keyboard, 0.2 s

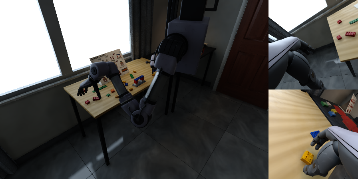R 207 732 1473, 0 100 0, 24 0 97, 56, tips 15 12 124, 24 84 126, 5 81 126, -11 40 66, -27 37 59. L -267 502 710, 0 100 0, 90 0 -44, 96, tips 15 12 123, 26 -105 124, 5 -106 125, -16 -106 122, -40 -102 103. Base. Camera 789, -1 55 83, 100 1 0

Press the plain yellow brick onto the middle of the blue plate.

R> d6 f9 w6 e2
